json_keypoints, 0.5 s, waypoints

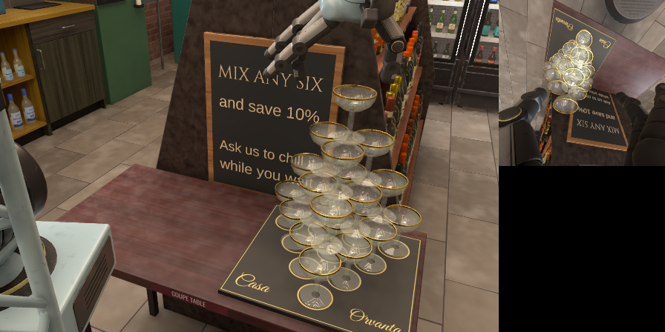R 386 -478 513, 28 -1 -96, 1 100 0, 127, tips 0 -77 176, 30 124 157, 0 74 178, -30 124 157. Base. Camera -348 -346 721, 88 3 -48, 4 -100 2
{"arm": {"points": [352.9, -477.8, 628.2, 385.4, -551.9, 513.0, 387.2, -404.9, 512.8], "thumb": [0.0, -76.7, 176.2], "index": [30.3, 124.2, 157.1], "middle": [0.0, 73.6, 178.4], "ring": [-30.3, 124.4, 157.0]}, "base": [0.0, 0.0, 0.000]}

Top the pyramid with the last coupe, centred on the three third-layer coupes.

{"done": true}
